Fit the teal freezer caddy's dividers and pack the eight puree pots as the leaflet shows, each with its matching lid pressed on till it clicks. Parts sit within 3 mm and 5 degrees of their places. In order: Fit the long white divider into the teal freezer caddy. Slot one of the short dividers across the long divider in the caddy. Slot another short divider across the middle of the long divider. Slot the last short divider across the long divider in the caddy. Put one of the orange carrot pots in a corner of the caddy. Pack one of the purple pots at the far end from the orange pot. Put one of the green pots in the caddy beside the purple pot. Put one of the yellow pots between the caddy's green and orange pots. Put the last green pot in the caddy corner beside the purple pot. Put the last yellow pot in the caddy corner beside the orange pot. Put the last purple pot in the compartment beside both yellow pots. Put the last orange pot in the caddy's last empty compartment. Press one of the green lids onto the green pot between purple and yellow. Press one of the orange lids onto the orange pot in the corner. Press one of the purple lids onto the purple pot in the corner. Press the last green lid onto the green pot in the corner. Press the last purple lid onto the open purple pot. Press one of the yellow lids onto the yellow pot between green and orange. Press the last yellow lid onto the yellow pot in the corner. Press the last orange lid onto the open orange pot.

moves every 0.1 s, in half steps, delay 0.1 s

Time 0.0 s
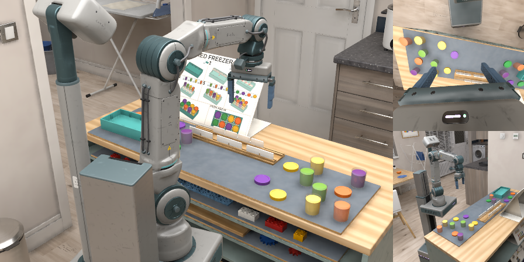C526 R532651598501600501408500539110e472592532

hold
B495500505
B483500518
B466499535
R496496495 B452498550
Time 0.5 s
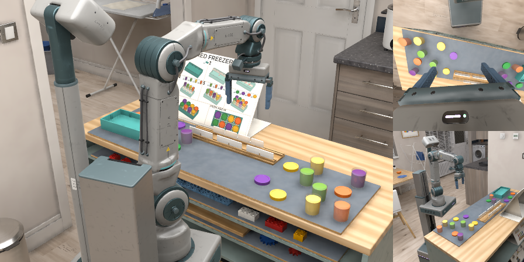C526 R527652596500600501406500535110e469592527

B445497556
B446497554
B455498545
R501502502 B469499530
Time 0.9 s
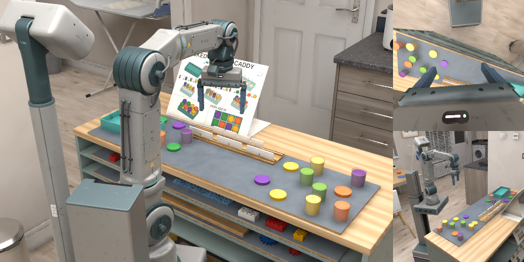C526 R506651583501600501402500521110e460592508

B486500514
R504502505 B497500506
B501500510
B501500521
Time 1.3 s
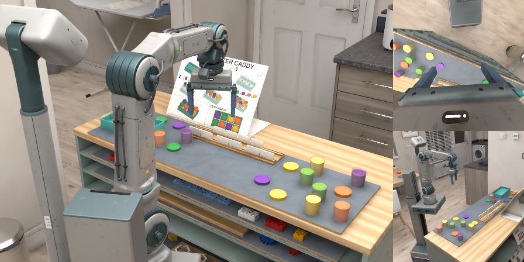C526 R503652582500600501402500517110e459592504

R497500497 B500500534
B500500543
R498500501 B500500550
B500500557
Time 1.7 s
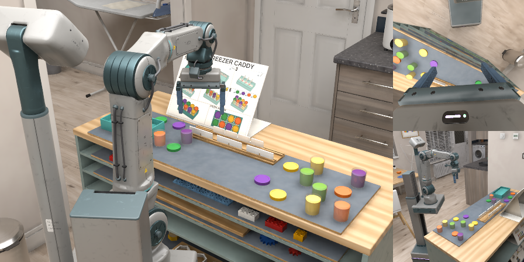C526 R491651586500600501400500507110e456592505

B500500564
R498500501 B500500571
B500500576
B500500580
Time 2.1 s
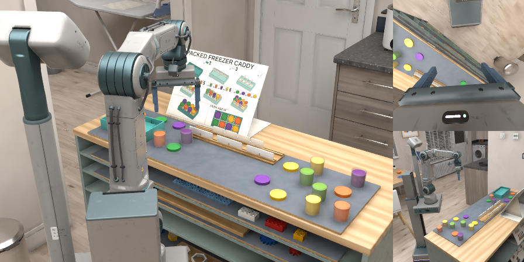C526 R470651592500600501401500487110e452592505

B500500584
B500500587
B500500588
B500500589
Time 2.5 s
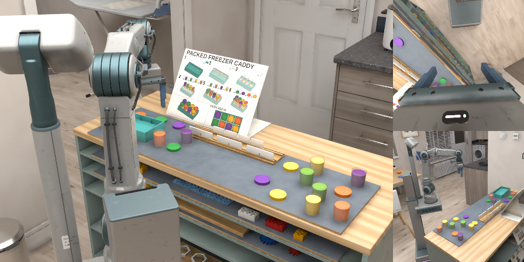C526 R444651593500600501407500464110e447592504

B500500588
B500500587
B500500583
B500500579
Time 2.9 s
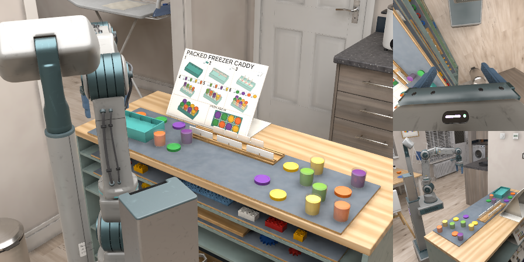C526 R418651587500600501418500443110e443592502

B500500575
B500500569
B500500563
B500500554
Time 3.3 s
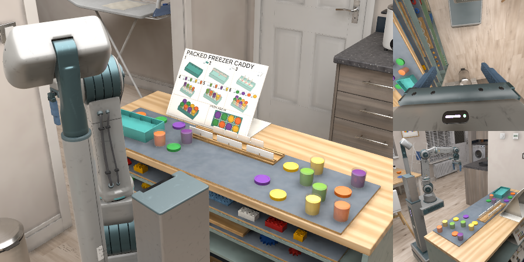C526 R398651578499600501431500427110e440592499

B500500547
R503500501 B500500538
B500500529
B500500519
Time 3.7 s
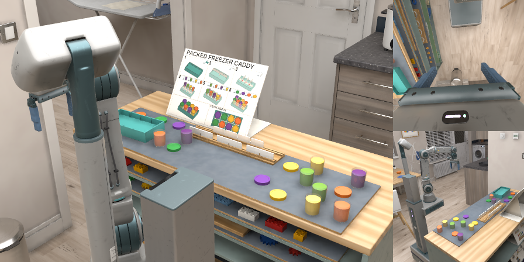C526 R388651571499600501440500420110e438592497

B500500510
R501500502 B501500501
B503500493
B505500486
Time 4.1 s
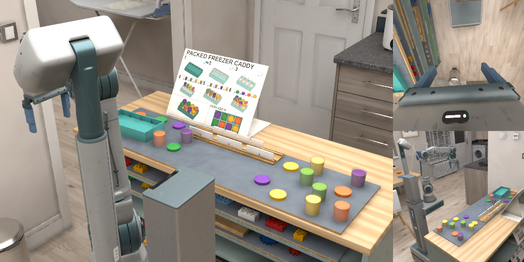C526 R387651570499600501441500419110e437592497

B507499478
B510499471
B513499464
R501500502 B516499459
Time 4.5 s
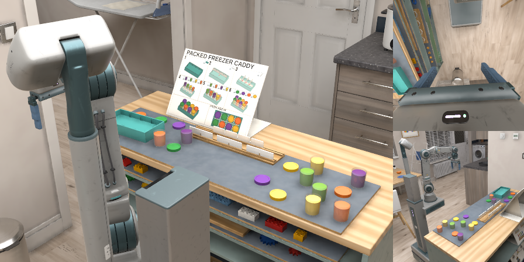C526 R391651578499600501435500424110e435592501

B518499453
B519499447
B521498441
B524498436
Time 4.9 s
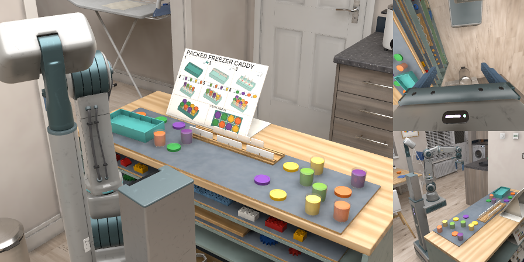C526 R399651591499600501425500434110e432592508

B526498432
B527498429
B528498424
R503500501 B530497420
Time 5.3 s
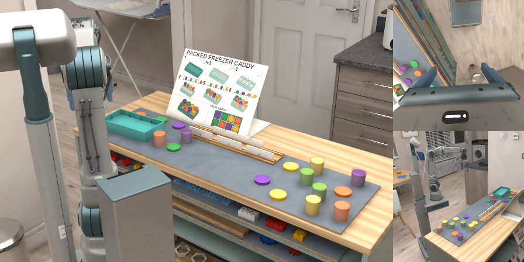C526 R414651607500600501413500451110e429592520

B531497417
B531497415
B532497414
B533497412
